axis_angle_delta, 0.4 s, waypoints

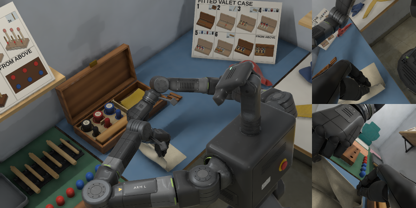R 499 77 97, 0 34 -94, 0 94 34, 0, tips 18 41 126, 26 49 125, 5 45 124, -10 42 56, -22 42 51. L 351 89 96, 0 6 -100, 0 100 6, 0, tips 14 -40 125, 23 -47 125, 6 -49 126, -10 -43 56, -22 -42 51. Base. Camera -484 926 1496, 51 -51 -69, -73 -68 -5

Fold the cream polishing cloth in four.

right position: 0.2 4.2 -1.0; rotation: -0.84 -0.39 -0.39 0.4; thumb: 0.1 3.4 -1.6; index: -0.7 -1.6 -0.8; middle: -0.1 -1.1 -0.7; ring: 0.0 0.0 0.0; little: 0.1 -0.1 0.1
left position: 0.2 4.2 -1.0; rotation: 0.99 0.10 0.07 2.0; thumb: 0.5 -3.1 -1.5; index: -0.4 1.4 -0.7; middle: -0.2 1.4 -0.9; ring: 0.0 0.0 0.0; little: 0.0 0.0 0.0
base: 0.0 0.0 0.0
